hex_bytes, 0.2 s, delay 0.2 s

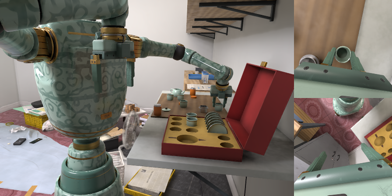R -88 102 592, 0 100 0, 63 0 78, 110. L 417 317 1190, 9 92 39, 98 -1 -18, 45. Base. Camera 362, 0 23 97, 100 -1 0

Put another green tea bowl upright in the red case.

8008008008008008000007B57E06E9800800800AF9800800800
